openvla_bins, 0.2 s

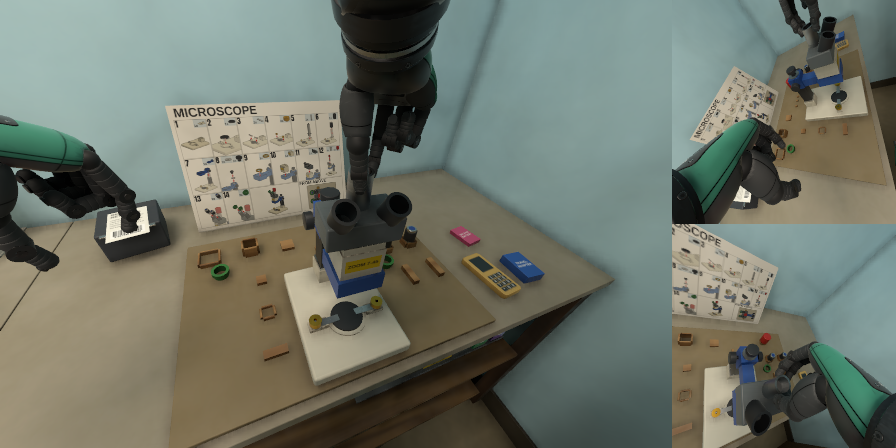R 29 -57 289, -6 78 62, 33 -57 75, 21, tips 11 29 124, 25 64 125, 8 65 125, -10 43 56, -22 42 51. L -248 14 256, -6 79 61, -56 47 -68, 34, tips 15 -13 124, 15 -80 126, 6 -44 74, -10 -40 66, -21 -39 59. Base. Head -14 26. Camera 440, 5 -79 -61

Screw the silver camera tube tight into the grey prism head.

128 128 128 128 128 128 18 120 109 136 130 137 131 129 138 132 128 128 128 128 128 128 128 128 128 128 128 128 91 128 128 128 128 128 128 128 128 128 128 128 128 128 128 128 128 128 128 128 128
